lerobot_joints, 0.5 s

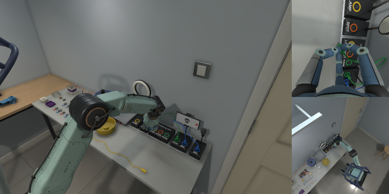R joints 11 24 85 29 54 -4, 574 -25 122, 23 32 -92, 91 -40 9, 6, tips 0 -5 144, 13 3 145, -14 3 145. Torso joints 177. Base. Camera -34 -437 818, 68 49 -54, 58 -82 -1
{"j1.pos": 11.4, "j2.pos": 24.0, "j3.pos": 84.5, "j4.pos": 28.8, "j5.pos": 54.2, "j6.pos": -3.9, "grip.pos": 4, "thumb_x.pos": 0.0, "thumb_y.pos": -5.4, "thumb_z.pos": 143.9, "index_x.pos": 13.1, "index_y.pos": 2.9, "index_z.pos": 144.8, "middle_x.pos": -13.9, "middle_y.pos": 3.1, "middle_z.pos": 144.6, "t1.pos": 176.8, "forward.pos": 0.0, "left.pos": 0.0, "turn_left.pos": 0.0}

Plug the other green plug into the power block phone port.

{"j1.pos": 12.9, "j2.pos": 20.5, "j3.pos": 92.4, "j4.pos": 24.9, "j5.pos": 28.5, "j6.pos": -27.3, "grip.pos": 0, "thumb_x.pos": 0.0, "thumb_y.pos": -2.2, "thumb_z.pos": 142.7, "index_x.pos": -9.9, "index_y.pos": -2.1, "index_z.pos": 131.8, "middle_x.pos": 9.0, "middle_y.pos": -2.3, "middle_z.pos": 131.5, "t1.pos": 176.8, "forward.pos": 0.0, "left.pos": 0.1, "turn_left.pos": 0.0}
